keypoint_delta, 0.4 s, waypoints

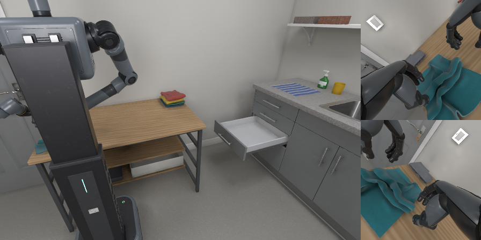R -701 592 1065, -2 100 6, -58 -6 81, 36, tips 17 20 123, 26 73 124, 6 73 125, -15 73 121. L -880 578 1007, 1 100 5, 9 5 -99, 36, tips 17 -20 123, 26 -73 125, 6 -73 125, -15 -73 121. Base. Camera 1515, -1 48 88, 100 1 0

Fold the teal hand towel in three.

R491529451499501499500501500 L498523441501501500500501500 B500500500
